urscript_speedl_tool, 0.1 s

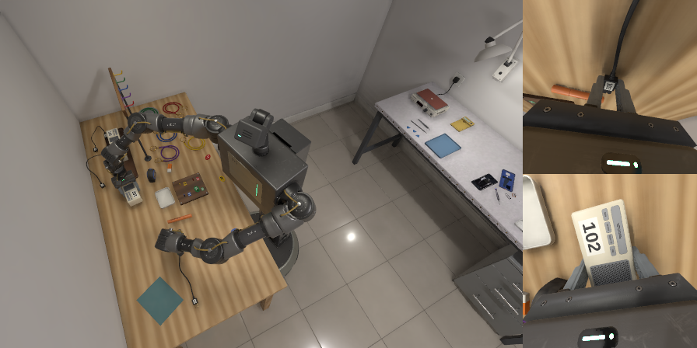R -689 1408 802, 18 94 -29, -85 1 -52, 70. L -414 1419 540, -18 91 38, -90 0 -44, 22. Base. Camera 1450, 3 83 55, 100 -3 0

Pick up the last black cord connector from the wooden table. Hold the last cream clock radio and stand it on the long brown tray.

speedl(in_tool([0.080, 0.005, -0.184, 0.00, 0.00, 0.00]), a=5) # right
rq_move(116) # right
speedl(in_tool([-0.057, 0.004, -0.165, -0.09, 0.02, 0.03]), a=5) # left
rq_move(255) # left
set_base([0.000, 0.000, 0.00])
